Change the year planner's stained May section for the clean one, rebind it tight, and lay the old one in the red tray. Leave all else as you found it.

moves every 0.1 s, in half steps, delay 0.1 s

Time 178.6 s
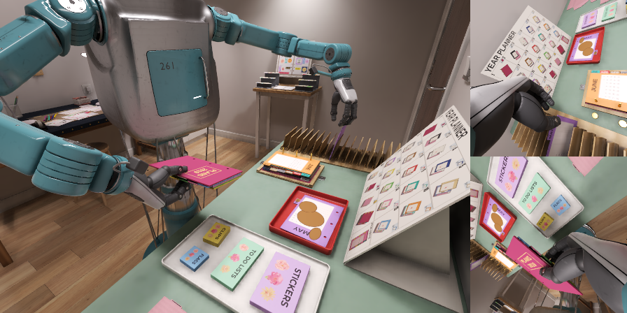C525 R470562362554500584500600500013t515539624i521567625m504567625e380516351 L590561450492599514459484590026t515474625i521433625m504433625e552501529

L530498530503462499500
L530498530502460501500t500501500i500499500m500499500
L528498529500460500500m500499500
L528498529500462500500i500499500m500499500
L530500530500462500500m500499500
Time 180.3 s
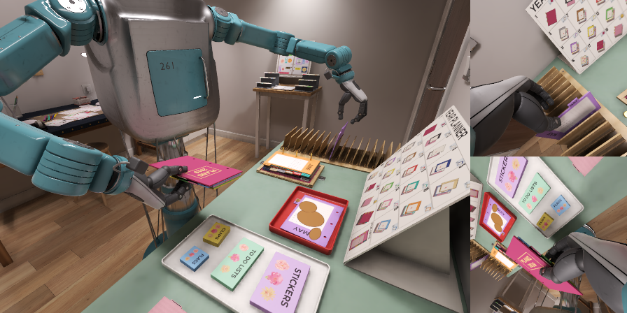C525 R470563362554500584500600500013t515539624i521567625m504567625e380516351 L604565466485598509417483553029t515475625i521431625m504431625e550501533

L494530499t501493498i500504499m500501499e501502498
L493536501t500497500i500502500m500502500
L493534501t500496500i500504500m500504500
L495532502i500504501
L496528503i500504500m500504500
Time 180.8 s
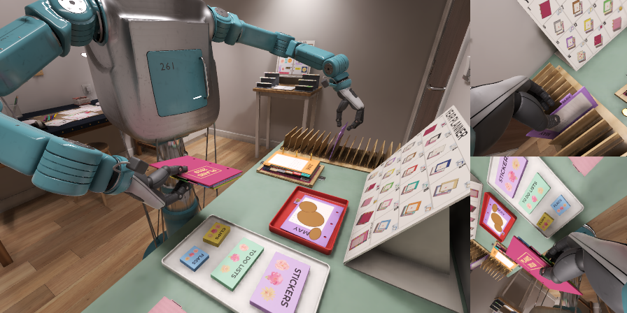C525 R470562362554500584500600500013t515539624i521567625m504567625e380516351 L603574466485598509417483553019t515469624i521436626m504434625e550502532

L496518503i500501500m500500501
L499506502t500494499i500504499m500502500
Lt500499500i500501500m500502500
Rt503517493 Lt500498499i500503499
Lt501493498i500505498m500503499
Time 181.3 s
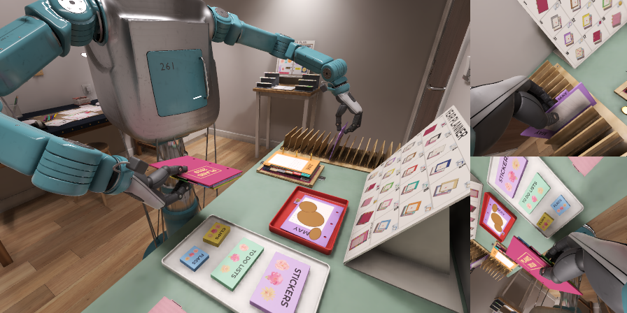C525 R470562362554500584500600500013t515539624i521567625m504567625e380516351 L602576466485598509417483553012t515466624i521440625m504437625e550503532

Rt502517493 Lt500497500i500504500m500504500
Lm500504500
Lt499500501i500501501m500504500
Lt499498501i500504500m500505500
Lt500497500i500504500
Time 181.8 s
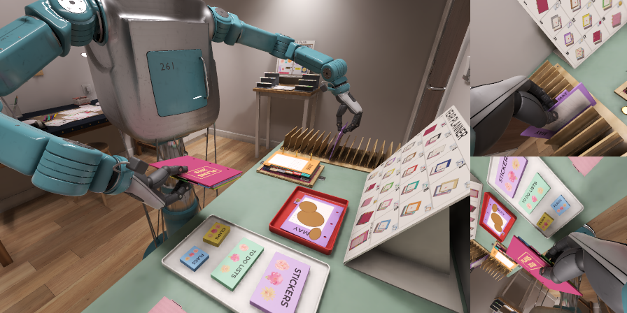C525 R470563362554500584500600500013t516539624i521567625m504567625e380516351 L602576466485598509417483553003t515462624i521444625m504443625e550503532

Lt500496500i500505500m500505500
Lt500499500i500501500m500503500
Lt501492497i500504498m500501499
Ri499489497 Lt502485494i499508496m500503498
Lt502481492i499511495m500504497
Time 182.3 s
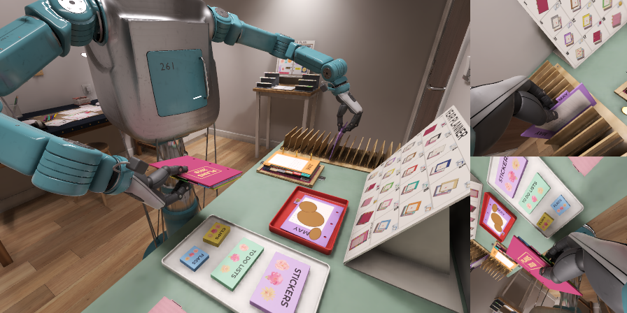C525 R470563362554500584500600500013t516539624i521567625m504567625e380516351 L602576466485598509417483553000t515460624i521447625m504446625e550503532

Lt502483493m501505497
Li499512495m501506497
Lt502484494
hold
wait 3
L504470497
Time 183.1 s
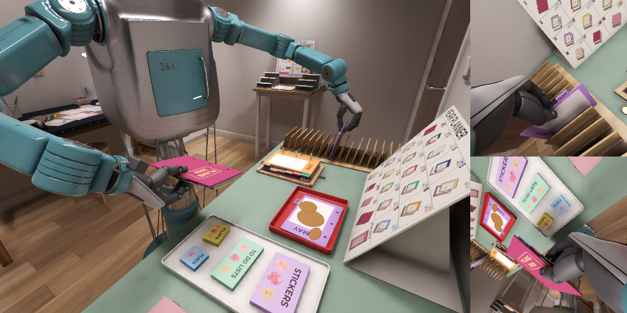C525 R470562362554500584500600500013t516539624i521567625m504567625e380516351 L602576466485598509417483553000t515459624i520447625m504446625e550503532

L509440495
L512418493
L510418489502502501500
L493430481505512504500
L472452471510522507500
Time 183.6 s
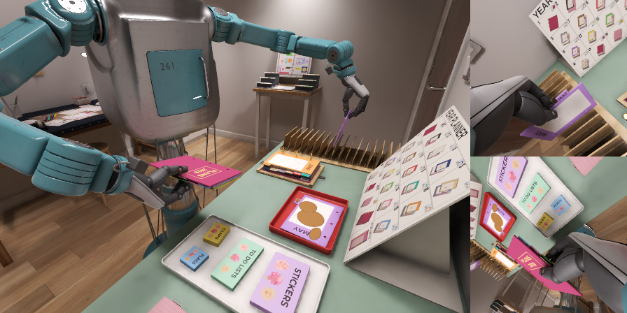C525 R470562362554500584500600500013t516539624i521567625m504567625e380516351 L604558464485598511419481555000t515459624i520447625m504446625e551498532

Rt501517494 L454476465514528509500
L447492462515532509500
L445500463515534509500
Rt501517493 L443502462515534511500
L443504462515534511500
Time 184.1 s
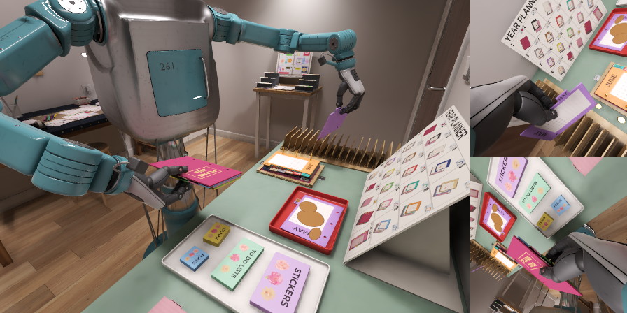C525 R470563362554500584500600500013t515539624i521567625m504567625e380516351 L591555456483595527437469571000t515459624i520447625m504446625e553499526

L443502462515534509500e510500460
L442504464515534509500
L445502463515534509500
L444506465515532509500
L445508466516532508500
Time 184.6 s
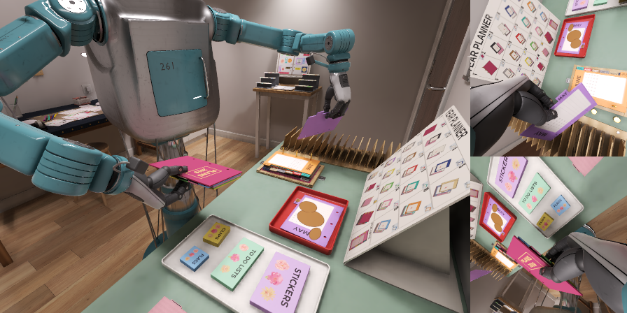C525 R470563362554500584500600500013t515540624i521567625m504567625e380516351 L575555446487588546467452581000t515459624i520447625m504446625e556501513

L448510469519532507500
L450510470520532505500
L452512471521532503500
L455516474522532501500
L456518475524530500500
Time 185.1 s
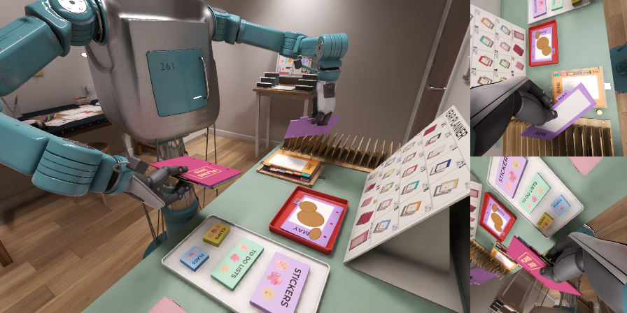C525 R470563362554500584500600500013t515540624i521567625m504567625e380516351 L562558439500577564493436577000t515459624i520447625m504446625e555503497

L458518476525530498500
L459520479523530498500
L462522482524528496500
L464524483524528496500
L464524483524528496500
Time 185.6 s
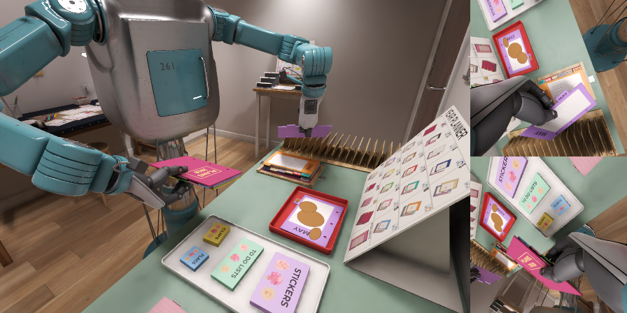C525 R470562362554500584500600500013t515540624i521567625m504567625e380516351 L554563434519562576508422562000t515459624i520447625m504446625e552505484

L464524483525528494500
Ri500488497m500495499 L466524484525528494500e473504441
L465526486525528494500e471496440
Rm500494498 L468530487526526492500e465500439
L475536488529520489500e452514438
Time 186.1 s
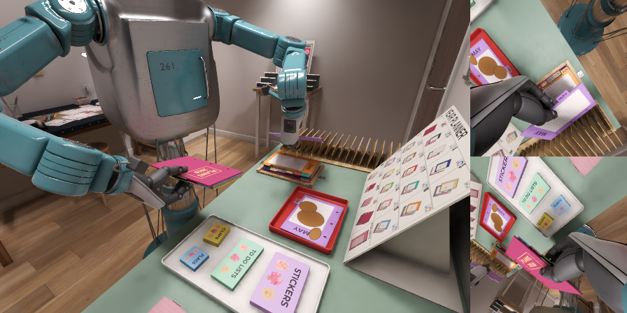C525 R470562362554500584500600500013t515540624i521567625m504568625e380516351 L545569430544540580517408536000t515459624i520447625m504446625e543507465

L480542491530514488500
L489546495529508485500
L495542497525504485500
L498524499516502490500
hold
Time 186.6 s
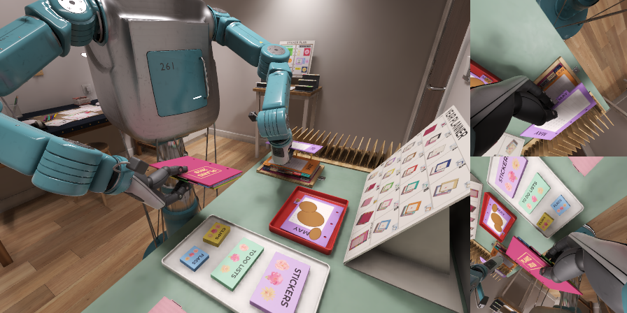C525 R470563362554500584500600500013t515540624i521567625m504567625e380516351 L542578429553514584508401512000t515459624i520447625m504446625e528515452

hold
hold
hold
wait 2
Lt501484494m500505498
hold
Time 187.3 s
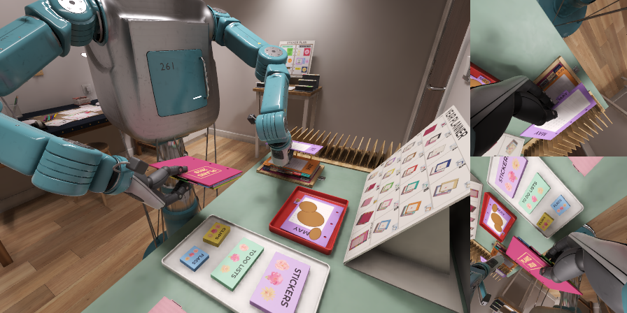C525 R470563362554500584500600500013t515540624i521567625m504567625e380516351 L542578429553514583508401512000t515459624i520447625m504446625e528515452

hold
L498518504496500503500
L499534506491498505500
L499536506490498506500
L501530503490500506500
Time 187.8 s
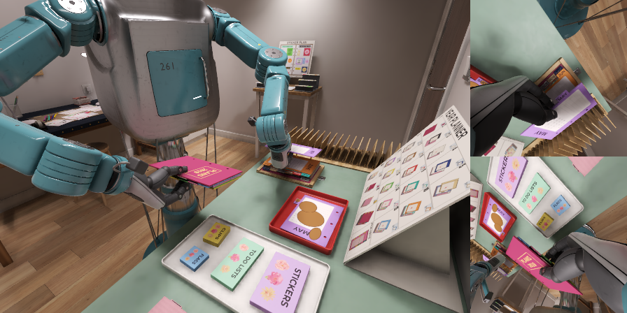C525 R470563362554500584500600500013t515540624i521567625m504567625e380516351 L542583430552519583510402516000t515459624i520447625m504446625e528517454

L501526503493500506500
L501522503494500504500
L502512501
hold
hold
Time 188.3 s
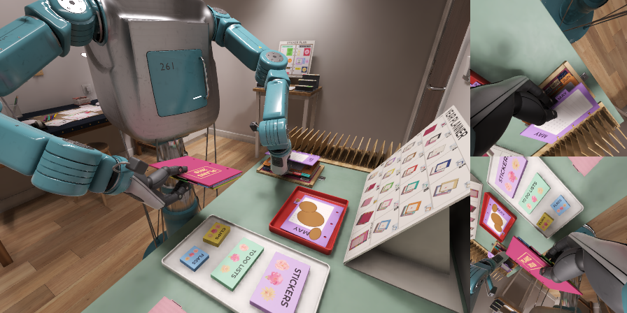C525 R470563362554500584500600500013t515540624i521567625m504567625e380516351 L542589430551525582513403521000t515459624i520447625m504446625e528519455

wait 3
Rt502516493
Rm501494498
hold
hold
L501496503t501490496i500508497m500504498
L501492503t500498499i500502499m500501499
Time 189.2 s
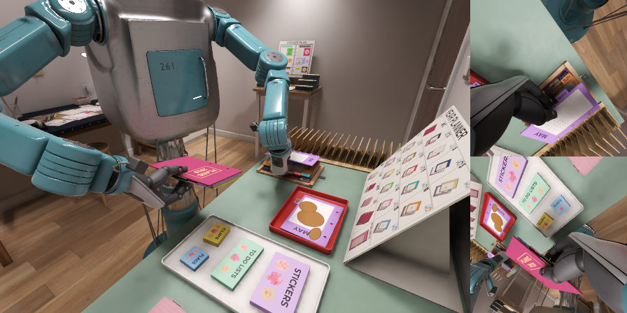C525 R470563362554500584500600500013t515539624i521567625m505567625e380516351 L542588430551525582513403521000t515459624i520447625m504446625e529518455

Lt500501500i500499500m500499500
Lt500501500i500498500m500498500
L494498495497500501500t500502500i500498500m500498500
L488498488495502502500t500502500i500498500m500497500
L489502486488502507500t500505500i500495500m500495500
